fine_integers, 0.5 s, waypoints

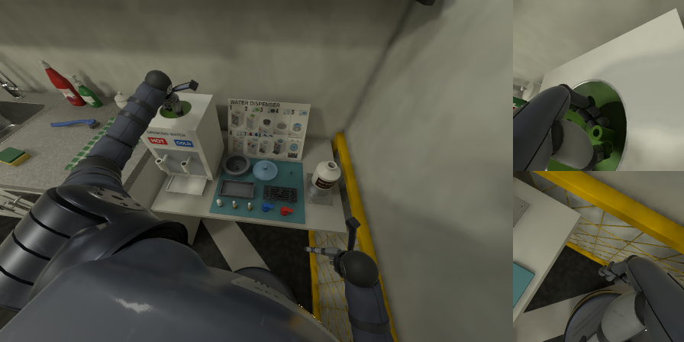R 326 -104 120, 6 58 -81, 36 -77 -53, 96, tips 15 -12 123, 21 106 124, 4 106 125, -13 107 122, -28 104 102. L 510 620 297, -5 3 -100, -67 -75 1, 19, tips 15 -28 124, 24 -62 125, 7 -63 125, -10 -43 56, -22 -41 51. Base. Head 28 54. Camera 115 35 764, 52 28 -81, 47 -88 0
32612,-10403,12045,-24909,-4432,-2196,9600,1496,-1203,12307,2111,10564,12424,395,10633,12533,-1254,10668,12163,-2813,10436,10223,51030,62002,29676,-29226,11157,874,1900,1487,-2824,12406,2416,-6156,12508,676,-6292,12492,-1028,-4275,5607,-2198,-4140,5066,0,0,0,4889,9442

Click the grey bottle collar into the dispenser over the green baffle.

32606,-10432,12054,-24904,-4431,-2199,9600,1492,-1200,12307,2112,10562,12425,393,10631,12533,-1256,10666,12164,-2815,10434,10224,51823,60029,37917,-29213,11156,868,3290,1487,-2324,12406,2416,-7032,12512,696,-7163,12490,-1018,-4101,6264,-2197,-3994,5736,0,1,-2,4873,9437
